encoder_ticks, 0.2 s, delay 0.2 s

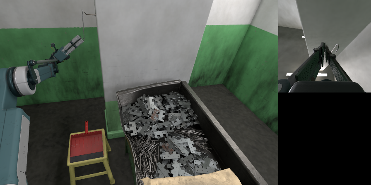R joints -49 72 116 -125 88 -99, 979 719 1088, 64 -51 58, 69 70 -15, 4. Torso joints 19. Camera 185 -266 1561, 68 38 -63, 52 -85 6
1489,2864,3368,623,3050,919,4,19

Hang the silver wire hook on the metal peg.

1511,2862,3377,626,3028,933,0,19
